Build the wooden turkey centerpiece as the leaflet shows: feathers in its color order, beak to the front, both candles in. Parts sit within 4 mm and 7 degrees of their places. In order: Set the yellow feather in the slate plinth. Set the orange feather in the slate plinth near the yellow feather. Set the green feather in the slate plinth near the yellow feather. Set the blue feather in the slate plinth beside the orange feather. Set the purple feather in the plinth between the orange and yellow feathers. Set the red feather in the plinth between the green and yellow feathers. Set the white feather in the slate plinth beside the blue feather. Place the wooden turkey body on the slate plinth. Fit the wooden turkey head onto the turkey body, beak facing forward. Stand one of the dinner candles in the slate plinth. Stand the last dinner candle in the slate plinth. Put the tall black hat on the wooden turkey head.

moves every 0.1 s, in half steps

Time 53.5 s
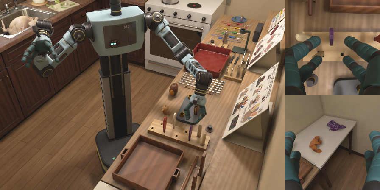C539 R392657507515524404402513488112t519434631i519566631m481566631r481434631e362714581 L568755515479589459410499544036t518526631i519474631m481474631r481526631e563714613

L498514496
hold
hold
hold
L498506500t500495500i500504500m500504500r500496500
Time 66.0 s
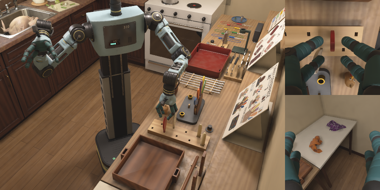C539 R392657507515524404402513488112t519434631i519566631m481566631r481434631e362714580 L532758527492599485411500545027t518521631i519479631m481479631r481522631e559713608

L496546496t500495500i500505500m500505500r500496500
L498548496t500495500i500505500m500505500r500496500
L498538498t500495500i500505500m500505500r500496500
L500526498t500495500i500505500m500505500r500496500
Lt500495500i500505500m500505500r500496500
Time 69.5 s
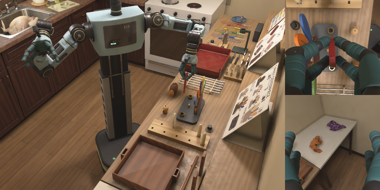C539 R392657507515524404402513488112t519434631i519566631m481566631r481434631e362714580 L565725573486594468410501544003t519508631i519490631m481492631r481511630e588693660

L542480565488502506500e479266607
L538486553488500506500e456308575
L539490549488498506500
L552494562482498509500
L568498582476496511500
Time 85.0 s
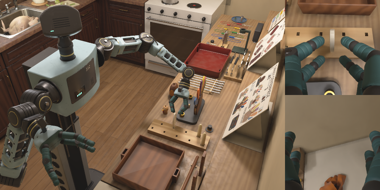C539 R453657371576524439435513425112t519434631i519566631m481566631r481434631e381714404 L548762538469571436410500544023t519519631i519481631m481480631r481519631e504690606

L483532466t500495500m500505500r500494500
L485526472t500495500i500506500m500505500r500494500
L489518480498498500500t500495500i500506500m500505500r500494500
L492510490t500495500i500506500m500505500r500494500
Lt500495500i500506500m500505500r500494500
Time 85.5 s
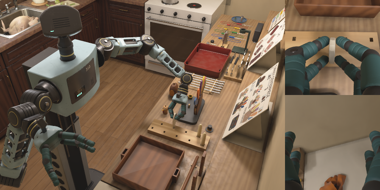C539 R453657371576524439435513425112t519434631i519566631m481566631r481434631e381714404 L546767533469570436410500543007t519512631i519489631m481487631r481510631e505692604

Lt500495500i500506500m500505500r500494500
Lt500499500i500502500m500501500r500498500
Lt500496498i500508496m500507497r500493496
Lt500492496i500514493m500513494r500487493
Lt500489495i500517491m500517492r500483491
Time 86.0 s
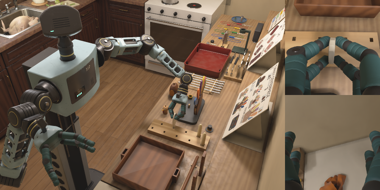C539 R453657371576524439435513425112t519434631i519566631m481566631r481434631e381714404 L546767533469570436410500543004t519510631i519491631m481488631r481509631e505692604

hold
Lm500515493
L498496500
L498490500
L498478500
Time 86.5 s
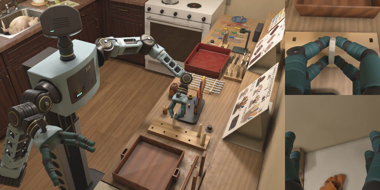C539 R453657371576524439435513425112t519434631i519566631m481566631r481434631e381714404 L546766533469570436410500543003t519510631i519491631m481489631r481508631e505692604

L498462502
L498446502
L500438502504500498500
L502436500506500498500
L508448498514500494500
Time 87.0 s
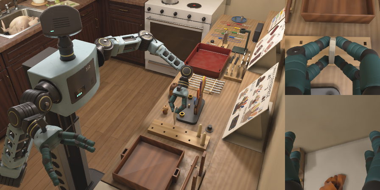C539 R453657371576524439435513425112t519434631i519566631m481566631r481434631e381714404 L546754533470572438410500543003t519510631i519491631m481489631r481508631e503687608

L514464496522500489500
L520482495532500487500
L524494493536500485500
L526500493540498483500e525482469
L526504493541498481500
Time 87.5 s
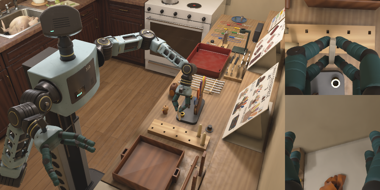C539 R453657371576524439435513425112t519434631i519566631m481566631r481434631e381714404 L551752533478587456410499543003t519510631i519491631m481489631r481508631e506684604

L526504493541498479500
L524506493541500479500
L526506493541500481500
L526506493541498481500
L526506493541498481500
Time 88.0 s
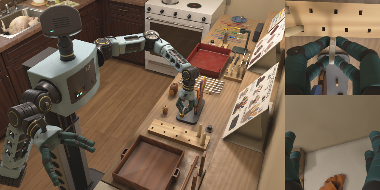C539 R453657371576524439435513425112t519434631i519566631m481566631r481434631e381714404 L558754532493599486409499542003t519510631i519491631m481489631r481508631e512681595

L524506493541498481500
L524506493541500481500
L524508495541500481500e524490429
L524510497541498481500
L524510503538498483500
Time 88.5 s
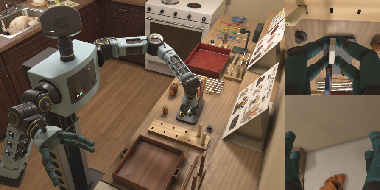C539 R453657370575524439435513425112t519434631i519566631m481566631r481434631e381714404 L564756531507598518409499541003t519510631i519491631m481489631r481508631e517679581

L522512511530500485500
L521514521520500489500
L515514526512500494500
L511512524
hold
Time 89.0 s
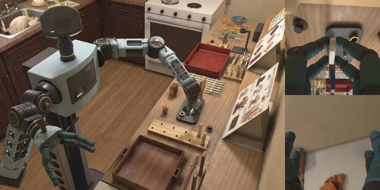C539 R453657370576524439435513425112t519434631i519566631m481566631r481434631e381714404 L569758535514593533408500540003t519510631i519491631m481489631r481508631e518680575

hold
L498500502
hold
hold
hold
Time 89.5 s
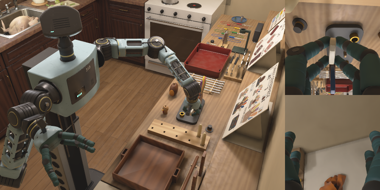C539 R453657370576524439435513425112t519434631i519566631m481566631r481434631e381714404 L569759535514593533408500540003t519510631i519491631m481489631r481508631e518680575

L498500504498498498500
L498502506498496496500
L498502506498494496500
L500502508498494496500
L502502510498496496500
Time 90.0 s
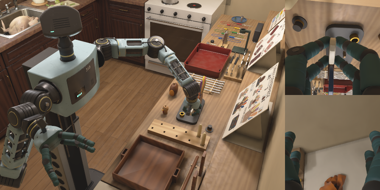C539 R453657370576524439435513425112t519434631i519566631m481566631r481434631e381714404 L569759536515593532407502537003t519510631i519491631m481489631r481508631e518681576

L502504512
L502504512
L502504512
L502504512
L502506514
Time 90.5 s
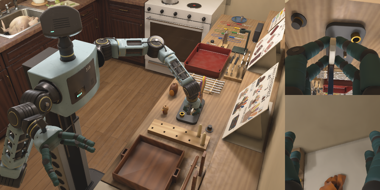C539 R453657370576524439435513425112t519434631i519566631m481566631r481434631e381714404 L571761538516593532407504537003t519510631i519491631m481489631r481508631e518681578

L502506514
L502504514
L502504514
L504504514
L504504512
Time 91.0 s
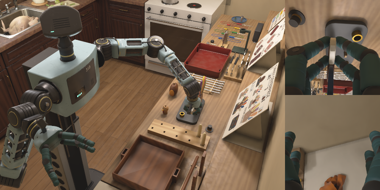C539 R453657370576524439435513425112t519434631i519566631m481566631r481434631e381714404 L572762541516594532407504537003t519510631i519491631m481489631r481508631e517682579

L502504512
L502504512
L502504512
hold
L500500506
